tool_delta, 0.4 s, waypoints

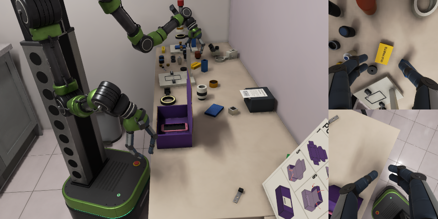R -113 602 686, 18 93 -33, -87 -1 -49, 23, tips 0 -21 146, 12 19 146, -12 20 146. L 158 611 1668, 0 100 0, 82 0 -57, 69, tips 0 43 145, 12 -42 147, -12 -42 147. Base. Camera 1482, -4 53 84, 100 8 0

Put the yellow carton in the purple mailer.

R500500500500500500499t500500500i500500500m500500500 L492503592500500523498t500499500i500501500m500501500 B500500500
